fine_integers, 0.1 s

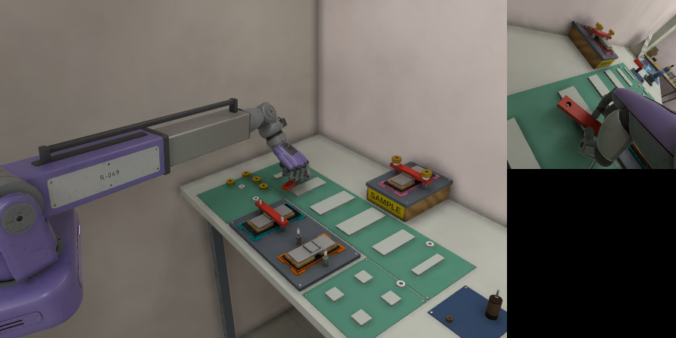R 763 303 27, -4 5 -100, 56 -83 -6, 2, tips 18 31 104, 18 64 105, 7 33 72, -8 29 66, -17 31 58. Base. Camera 287 -789 766, 26 83 -50, 94 -34 -7
76305,30307,2737,-29511,-9057,320,226,1842,3085,10420,1808,6370,10461,653,3253,7240,-782,2870,6627,-1678,3100,5837,0,0,0

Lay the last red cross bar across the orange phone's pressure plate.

74400,24517,4113,-28296,-12343,305,0,1835,3337,10270,1911,5986,10324,648,3250,7217,-800,2862,6468,-1667,3044,5940,-3,2,2
